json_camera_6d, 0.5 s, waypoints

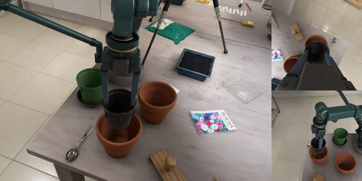R -41 24 548, -8 79 61, -100 -6 -5, 57. Camera 613, 8 -72 -69
{"arm": {"position": [-0.041, 0.024, 0.548], "rotation": [0.005, 0.611, -0.792, -0.997, -0.062, -0.055], "gripper": 0.057}}

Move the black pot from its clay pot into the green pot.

{"arm": {"position": [-0.090, -0.050, 0.608], "rotation": [0.004, 0.607, -0.795, -0.997, -0.062, -0.053], "gripper": 0.061}}
